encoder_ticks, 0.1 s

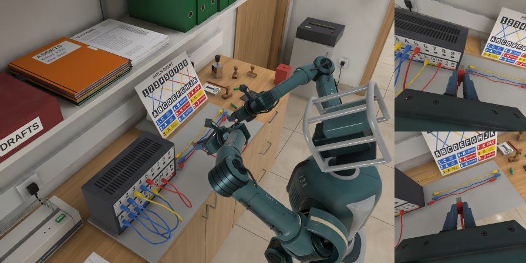R joints 137 54 -121 127 -106 77 87, 472 -245 248, 64 -18 -74, -26 -97 1, 14. L joints 128 9 -114 104 -109 66 98, 522 -25 253, 77 -6 -64, -7 -100 0, 14. Torso joints 403. Base. Camera 110 816 1150, 33 -67 -66, -90 -44 0
3607,2662,669,3493,840,2923,3036,14,3510,2153,754,3231,805,2794,3165,14,403,0,0,2048

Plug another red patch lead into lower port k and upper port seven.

3606,2667,668,3492,838,2920,3032,0,3509,2148,755,3225,808,2795,3163,0,403,-11,11,2074
